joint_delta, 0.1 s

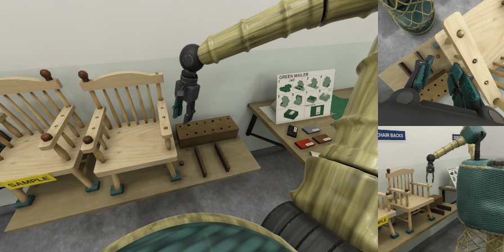R joints 153 43 30 124 133 57 105, 579 -204 389, -3 19 -98, 87 49 7, 44. Torso joints 545. Base. Head -24 43. Camera 126 -34 779, 67 -29 -68, -40 -92 0

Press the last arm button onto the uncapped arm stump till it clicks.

R484511451512468447545500 B500500500 E500500
